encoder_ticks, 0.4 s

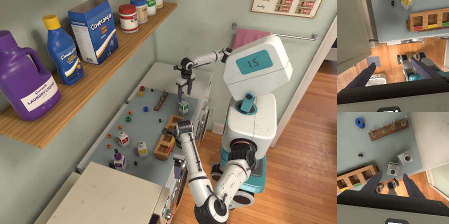R joints 112 56 -101 106 -78 93 -102, 445 -279 168, 3 -2 -100, -48 -87 0, 75. L joints 140 69 -109 129 121 -101 60, 300 279 239, 0 0 -100, 0 -100 0, 128. Torso joints 362. Base. Camera 175 797 1121, 24 -66 -71, -95 -33 -1
3324,2687,893,3254,1157,3108,887,75,3640,2833,806,3514,3423,900,2729,128,362,0,0,2048

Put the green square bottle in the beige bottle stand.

3303,2686,888,3234,1159,3097,893,75,3639,2833,806,3514,3423,900,2729,128,362,0,0,2048
